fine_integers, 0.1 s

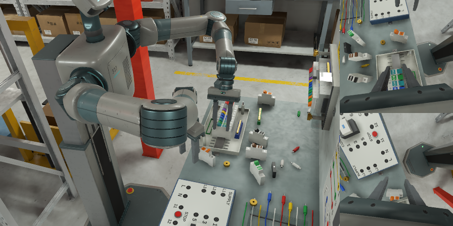R 404 -145 113, -1 0 -100, -82 58 1, 58. L 496 74 73, -3 -41 -91, -100 10 -1, 44. Base. Camera 624 -988 977, -25 76 -61, 97 24 -9
40387,-14534,11267,14388,-27852,-97,5800,49648,7439,7299,18830,-20797,4082,4400,0,0,0

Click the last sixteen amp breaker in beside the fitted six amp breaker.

40387,-14556,11265,14387,-27857,-110,5800,49602,7300,5911,18844,-20806,4079,3101,-3,9,4
